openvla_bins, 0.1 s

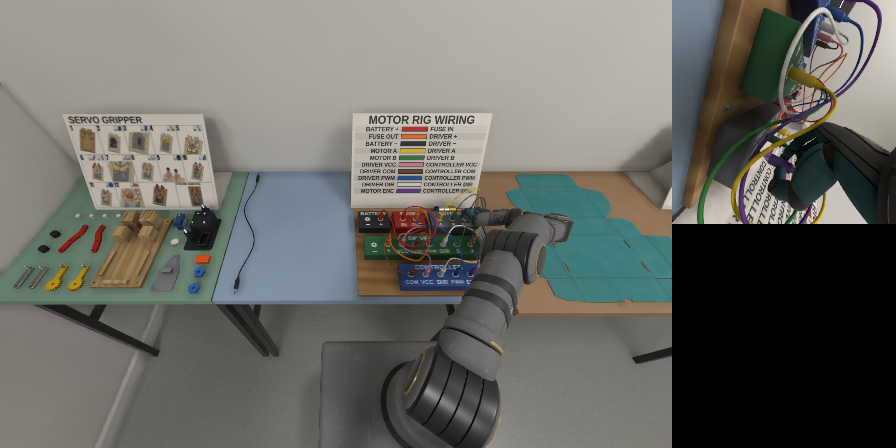R 397 -45 825, -28 -45 85, -96 16 -23, 1, tips 14 29 90, 16 46 91, 5 38 53. Base. Head 0 52. Camera 702, 0 -62 -79

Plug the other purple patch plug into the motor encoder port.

128 128 128 128 128 128 0 128 128 128 128 128 128 128 128 128 128 128 128 128 128
